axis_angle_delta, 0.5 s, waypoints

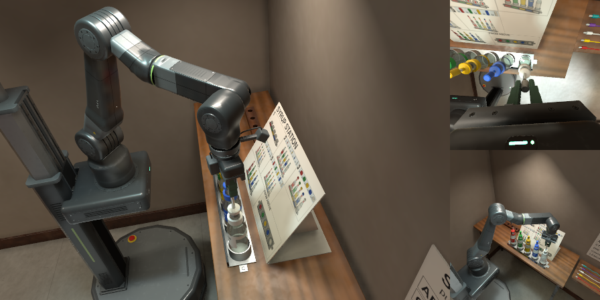R 457 -392 282, 1 0 -100, 16 -99 0, 16. Base. Camera 425 -963 892, 4 76 -65, 98 -15 -11

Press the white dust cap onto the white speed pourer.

position: 0.0 0.3 0.0; gripper: 0.0
base: 0.0 0.0 0.0
